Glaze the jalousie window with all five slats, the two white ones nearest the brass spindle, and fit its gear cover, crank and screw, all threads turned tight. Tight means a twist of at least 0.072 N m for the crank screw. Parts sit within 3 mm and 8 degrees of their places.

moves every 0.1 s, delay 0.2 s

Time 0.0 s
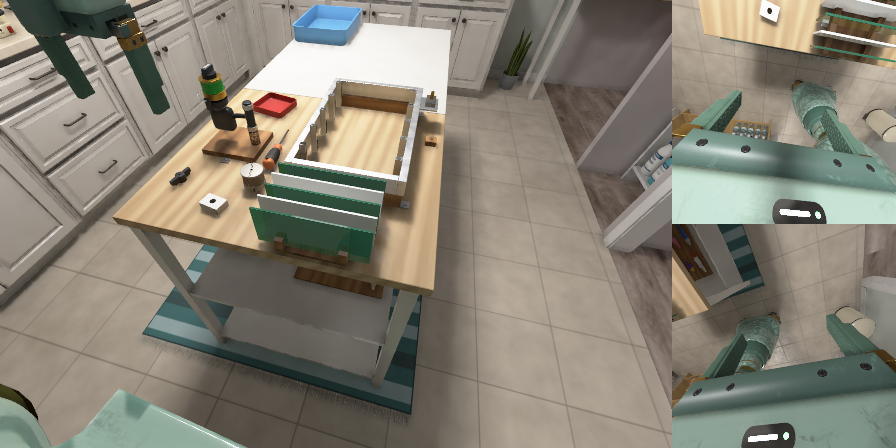C549 R627551299500600500594500467110e629517229 L432548342500600500594500467110e384519296

hold
L500500499 B501501501
B503503505
B506506510
R499499500 L499500501 B510509515
B513511520
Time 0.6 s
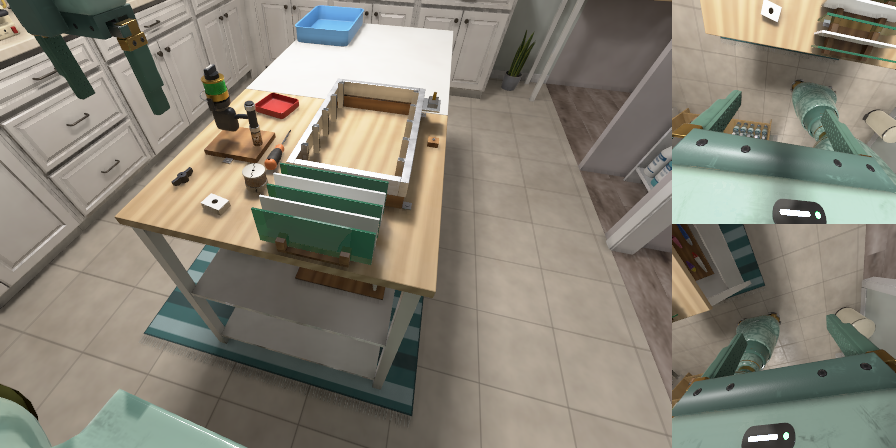C548 R627551300500600500594500467110e629517230 L432548342499600500594500467110e383519296

B515514525
B518517528
B520519531
B522521535
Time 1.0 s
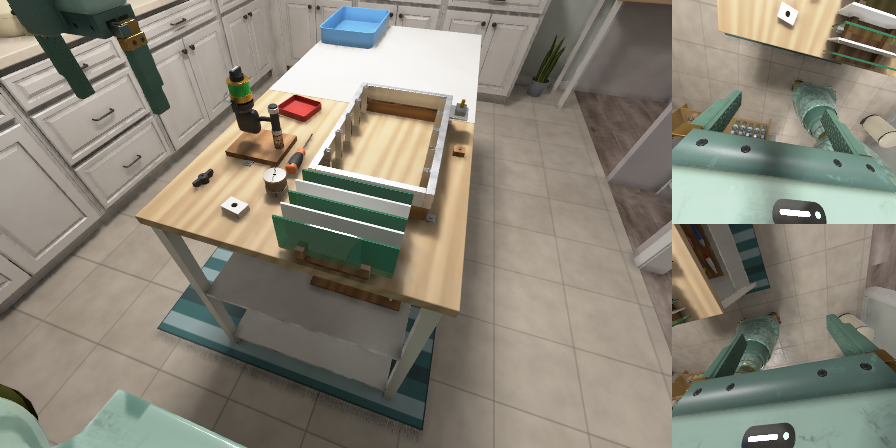C548 R627551299500600500594500467110e629517229 L433548342500600500594500467110e384519296

B523522538
B525524540
B526525541
B526525542
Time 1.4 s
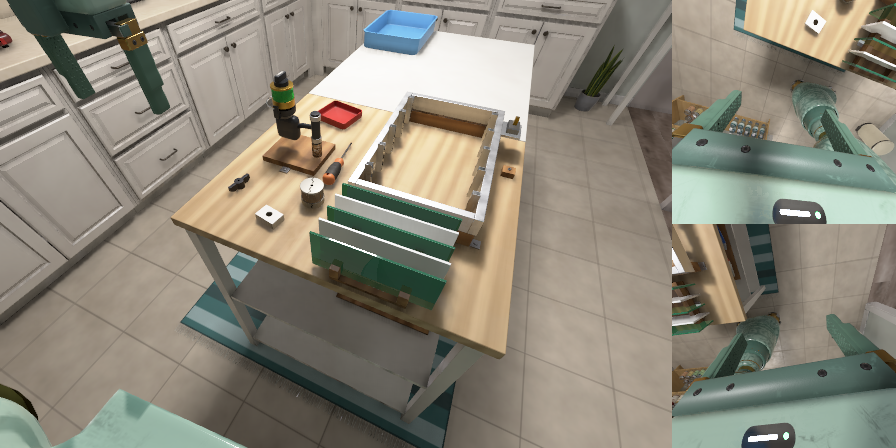C548 R627551299500600500594500467110e629517229 L433548342500600500594500467110e384519296

B527526543
B527525542
B526525541
B524524540
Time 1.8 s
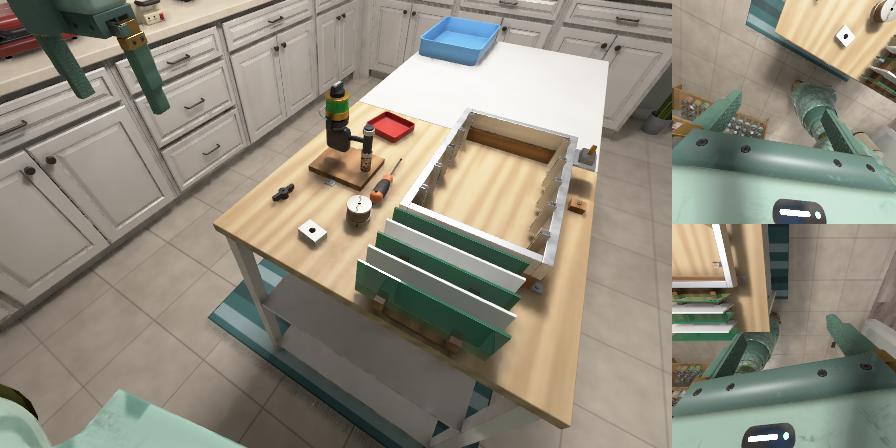C549 R627551299500600500594500467110e630516225 L433548342500600499594500467110e386519296

B523523538
B522521535
B521519532
B518517529
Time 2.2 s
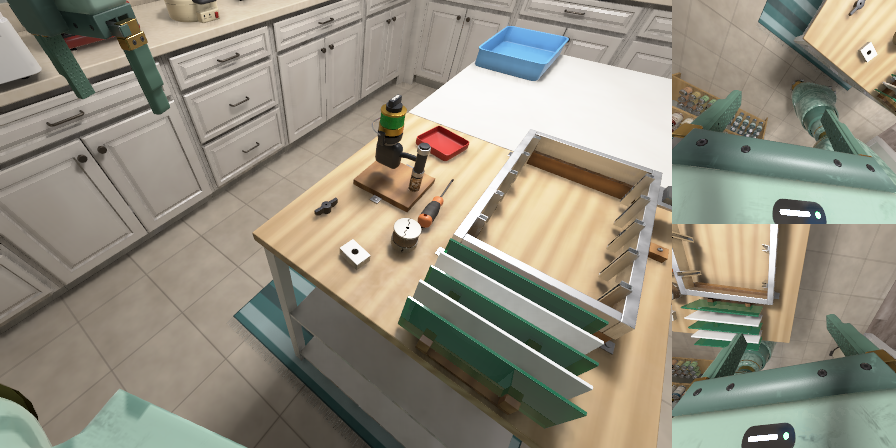C549 R627551299500600500594500467110e629516229 L433548342500600499594500467110e384519296

B515514525
B513512520
B510509515
B507506510
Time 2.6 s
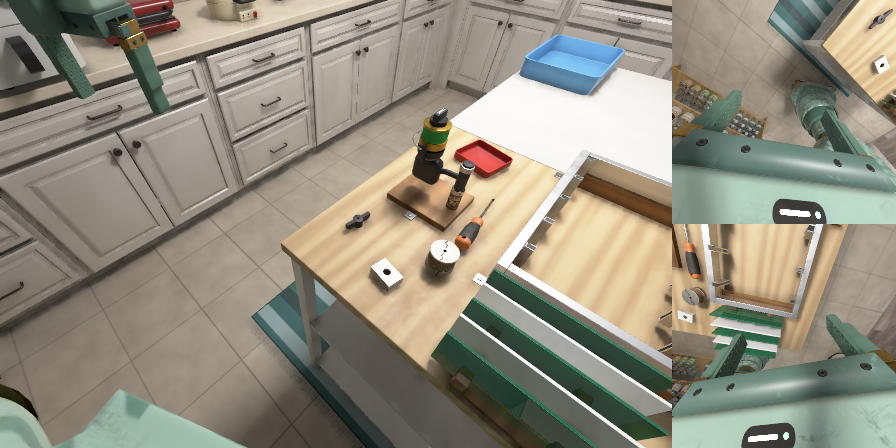C549 R627551299500600500594500467110e630516228 L433548342500600499594500467110e385519296

B504503506
hold
hold
hold
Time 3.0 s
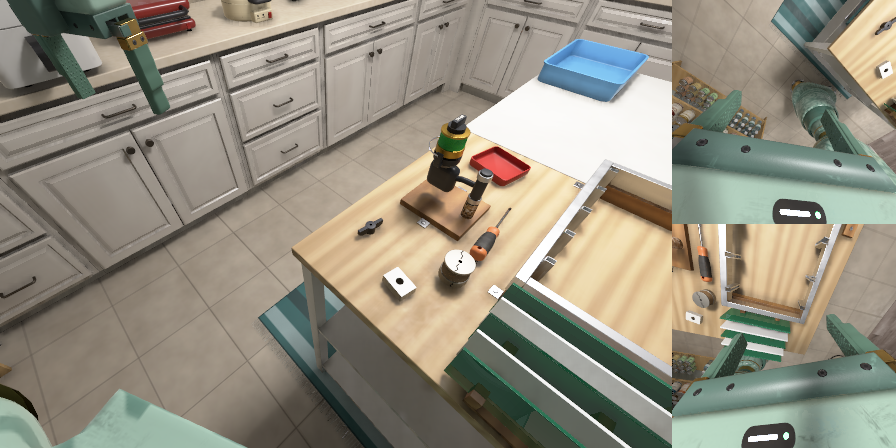C549 R627551299500600500594500467110e629516229 L433548342500600499594500467110e384519296

hold
hold
R491505502500502500466
R482511504500504500500
